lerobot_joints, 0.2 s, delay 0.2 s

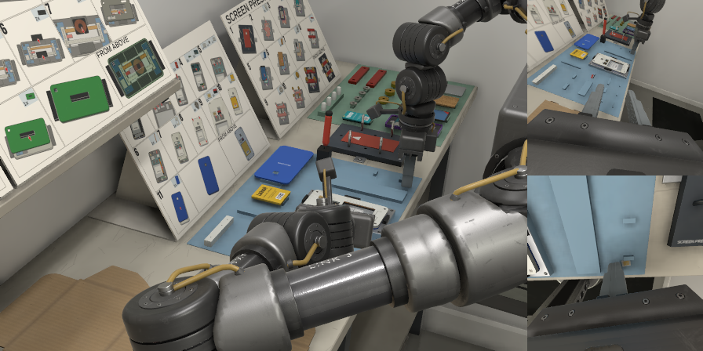R joints 103 64 -125 130 -67 -10 -40, 359 -394 16, 0 2 -100, 21 -98 -2, 0. L joints 73 43 -97 142 -17 -29 -103, 359 9 144, 20 -88 -44, -98 -22 0, 40. Torso joints 704. Base. Camera 17 1048 823, 36 -79 -49, -90 -43 4
{"right_j1.pos": 102.9, "right_j2.pos": 64.1, "right_j3.pos": -125.1, "right_j4.pos": 130.1, "right_j5.pos": -67.2, "right_j6.pos": -9.8, "right_j7.pos": -40.1, "right_grip.pos": 0, "left_j1.pos": 73.0, "left_j2.pos": 42.9, "left_j3.pos": -97.4, "left_j4.pos": 142.3, "left_j5.pos": -16.5, "left_j6.pos": -29.1, "left_j7.pos": -102.8, "left_grip.pos": 36, "t1.pos": 703.9, "forward.pos": 0.0, "left.pos": 0.0, "turn_left.pos": 0.0}

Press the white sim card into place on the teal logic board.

{"right_j1.pos": 100.5, "right_j2.pos": 64.4, "right_j3.pos": -122.9, "right_j4.pos": 129.5, "right_j5.pos": -67.8, "right_j6.pos": -10.3, "right_j7.pos": -40.6, "right_grip.pos": 0, "left_j1.pos": 73.4, "left_j2.pos": 42.9, "left_j3.pos": -97.4, "left_j4.pos": 142.3, "left_j5.pos": -16.7, "left_j6.pos": -29.1, "left_j7.pos": -102.4, "left_grip.pos": 36, "t1.pos": 702.4, "forward.pos": 0.0, "left.pos": 0.0, "turn_left.pos": 0.0}
